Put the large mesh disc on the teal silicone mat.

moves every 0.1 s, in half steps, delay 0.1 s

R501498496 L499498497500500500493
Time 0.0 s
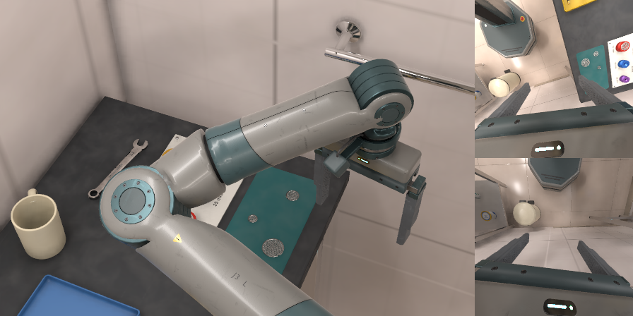C549 R652743421500600500417500556128e700681351 L539747430500600500417500556128e462705405

L489500502500498500500
L472506510500496500488
R499498497 L444512522500492500500
L419520535502488501485
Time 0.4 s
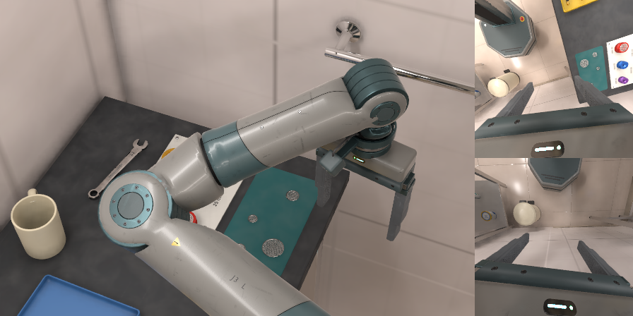C549 R652743421500600500417500556128e700681351 L536747431500600500417500555109e461707404

Re495500504 L407524538502488501500e470576465
L409524538501488503500e470556465
L416522535501488503500e471536464
L413522536501488503486e472528459
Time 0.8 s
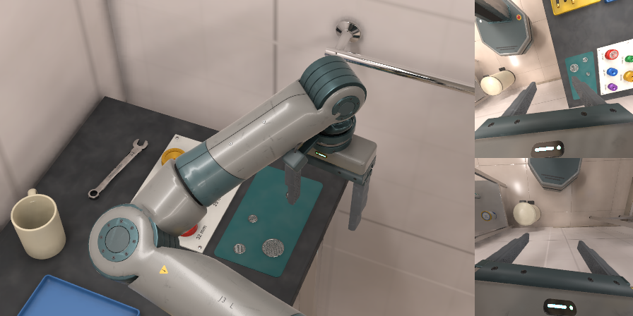C549 R652743421500600500417500556128e700681351 L521752438500600500413501550094e456721398

L403526541501486503500e471526457
L389534546502484501485e470524451
L379542551502482501500e470520448
L375546553503482502485e471506449
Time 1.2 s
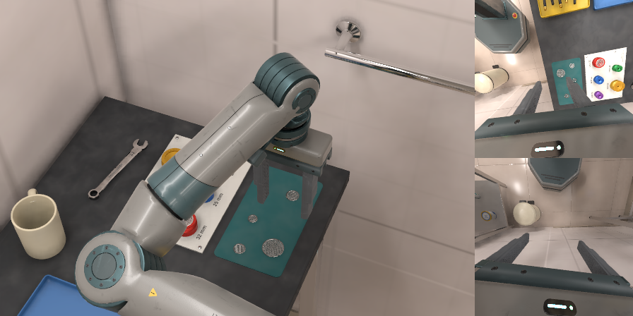C549 R652743421500600500417500556128e700681351 L507756444500600499410501543065e452724393

L374550555502482504500e474494453
L375554553502482504485e476482457
L378560553502482504500
L383566552502482504500
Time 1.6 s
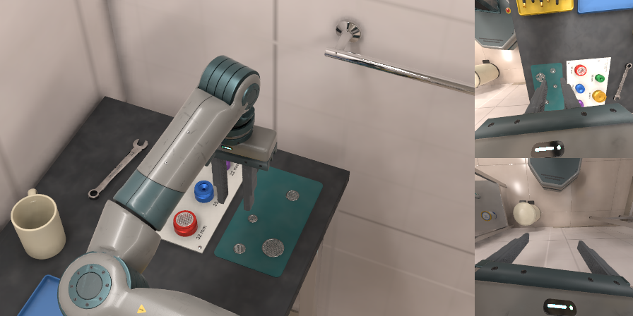C549 R652743421500600500417500556128e700681351 L487765453500600499406500534035e448724384

L394574547503482502500
L408582539503484502500
L429580530503486502500
L453574519503488502500
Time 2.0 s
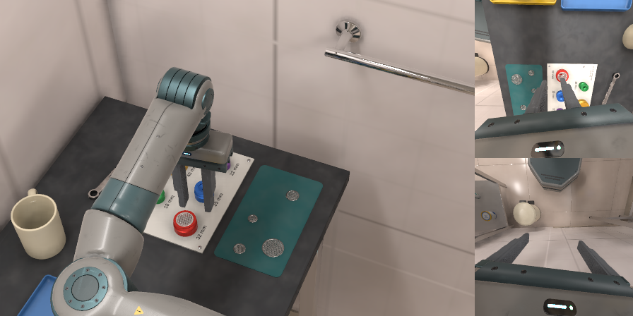C549 R652743421500600500417500556128e700681351 L469778462499600499403499524035e446723381

L473558511
L488542504503494502500e502508504
hold
L498510499502498501500
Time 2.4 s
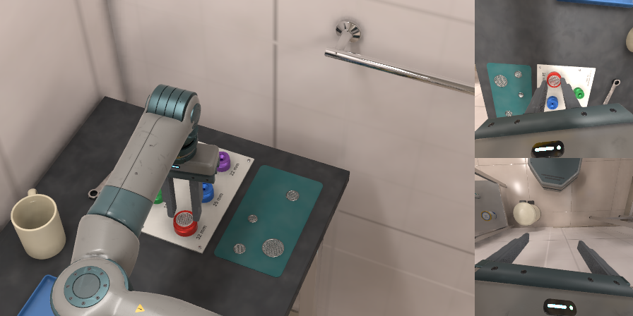C549 R652743421500600500417500556128e700681351 L466787463498600500402498520035e446724380

L499502497
hold
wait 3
L502494497
hold
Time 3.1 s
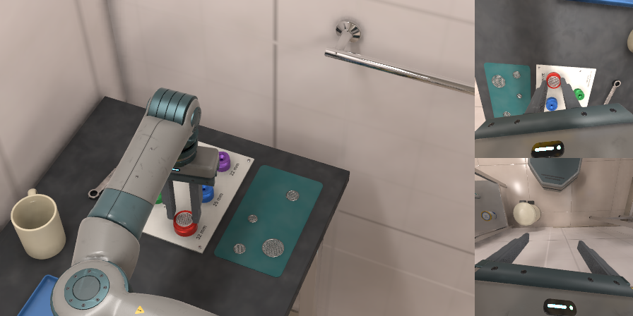C549 R652743421500600500417500556128e701681351 L466787463498600501402498520035e446724380

L502494497
hold
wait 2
L501500496
L498504496
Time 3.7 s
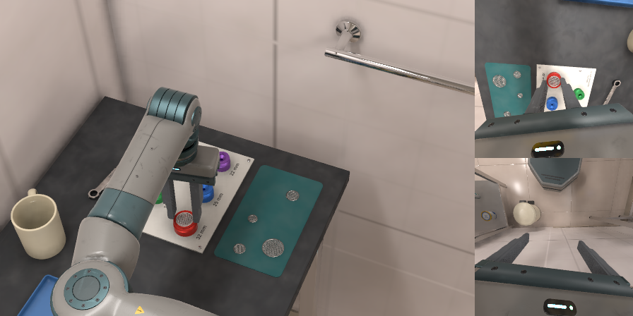C549 R652743421500600500417500556128e701681351 L466787463498600501402498520035e446724380

L498508496500502500500
L498510496
L499508497
hold
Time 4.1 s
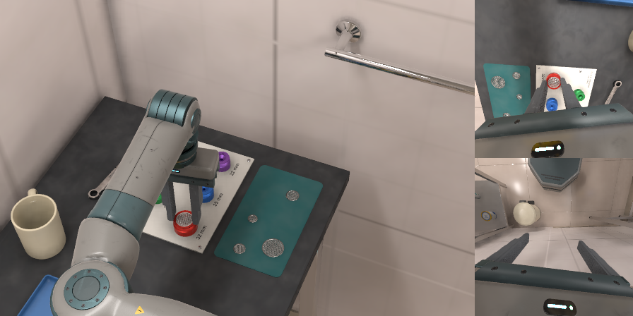C549 R652743421500600500417500556128e700681351 L466788463498600500402498520035e446724380

L499502497
L499502497
L499502497
L501502496
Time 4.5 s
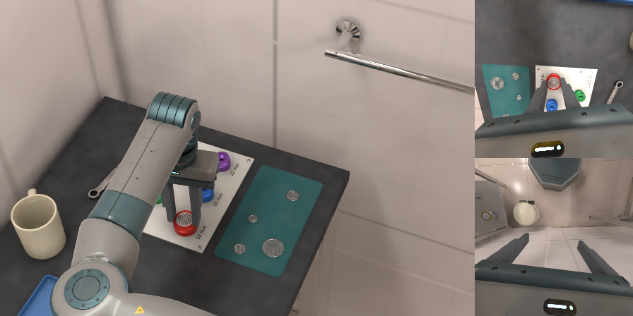C549 R652743421500600500417500556128e700681351 L466789463498600501402498521035e446724380

L499498497
hold
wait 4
L499498497500500500497
hold
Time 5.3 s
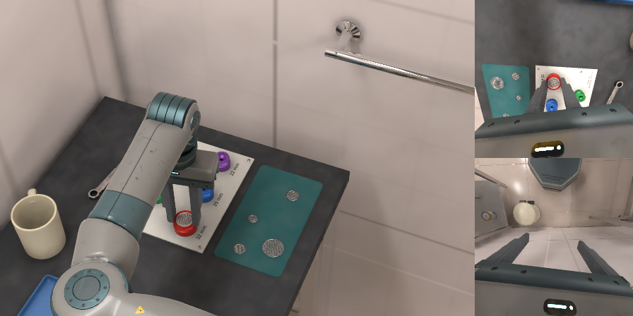C549 R652743421500600500417500556128e700681351 L466789463498600500402498521032e446724380

L501498496500500500497
hold
L499498497
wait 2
L497496498
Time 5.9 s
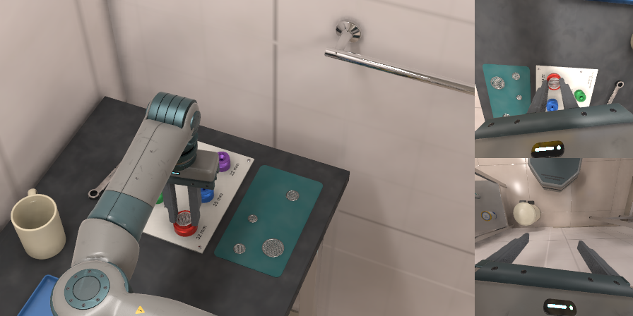C549 R652743421500600500417500556128e700681351 L466789463499600500402499521029e446724380

L497494498
L497488498
L497484498
L494482498
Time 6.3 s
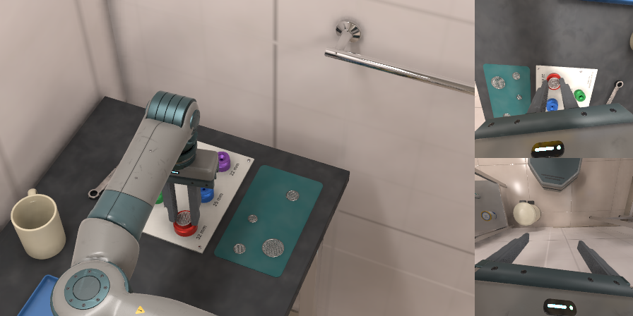C549 R652743421500600500417500556128e700681351 L466788463499600500402499521029e446724380

L493480500
L490482501
L487484501
L486488500
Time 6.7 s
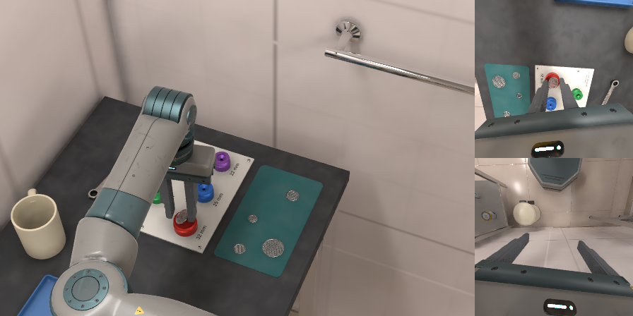C549 R652743421500600500417500556128e700681351 L464786463499600500402499521029e446724380

L486492500
L488494499
hold
hold
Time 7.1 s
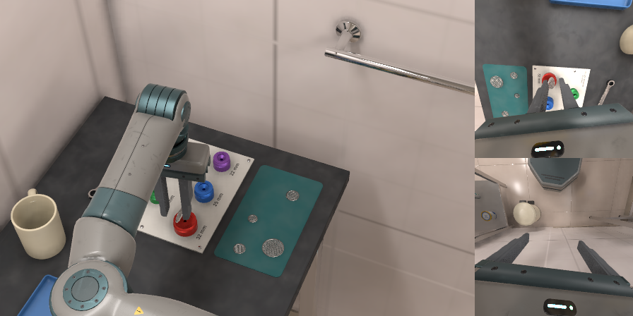C549 R652743421500600500417500556128e701681351 L462785464499600500402499521029e446724380

hold
hold
L501498498500500500496
hold
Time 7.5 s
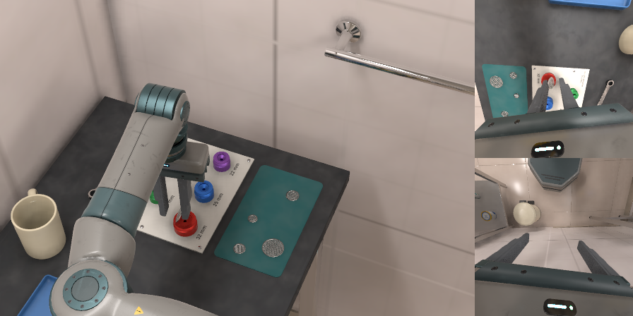C549 R652743421500600500417500556128e701681351 L462785464498600500402498521025e446724380

L501498498500500500496
hold
L501496496500500500496
hold
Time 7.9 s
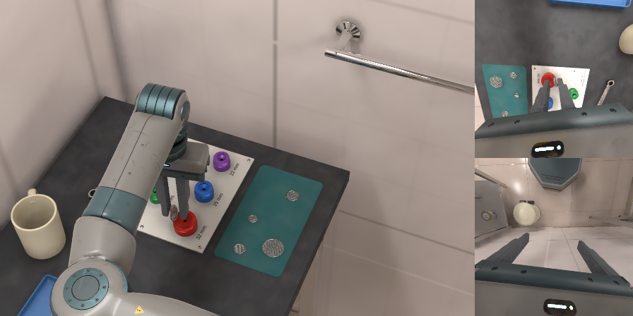C549 R652743421500600500417500556128e701681351 L462785464498600500402498521017e446724380

L499496497502500501496
hold
L501498498500500500497
hold
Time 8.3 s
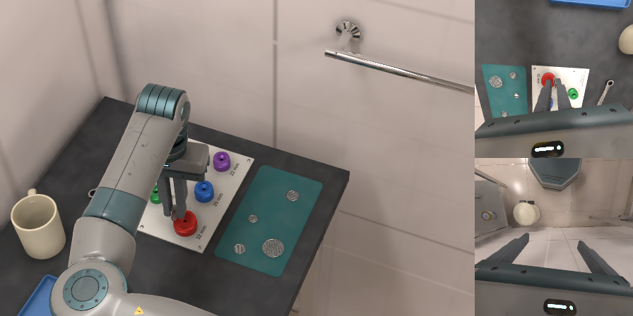C549 R652743421500600500417500556128e701681351 L462785464498600501402498521010e446724380

L502498497500500500497
hold
L499496497500500500497
L499496497
